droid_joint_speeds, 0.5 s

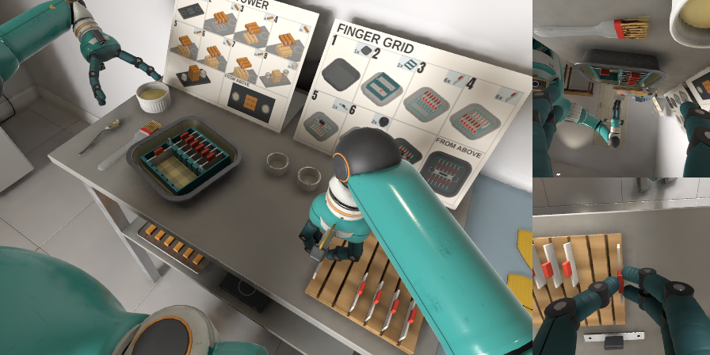R joints 111 123 -61 131 118 -95 -37, 331 -375 102, 1 1 -100, 25 97 1, 1, tips 0 -10 145, 12 8 147, -12 8 147. L joints 119 50 -84 28 -21 112 -7, 604 164 123, -41 -77 -49, 90 -44 -6, 126, tips 0 75 146, 12 -73 146, -12 -73 146. Torso joints 340. Camera 68 -328 594, 61 15 -78, 29 -96 4

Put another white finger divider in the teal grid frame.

[0.32, -1.09, 0.08, -0.06, -0.08, -0.17, 1.20, 1.00, 0.000, 0.000, 0.000, 0.000, 0.000, 0.000, 0.000, 0.000, 0.000, 0.00, 0.01, 0.00, 0.01, 0.00, -0.01, 0.00, 0.00, 0.000, 0.000, 0.000, 0.000, 0.000, 0.000, 0.000, 0.000, 0.000, 0.000]
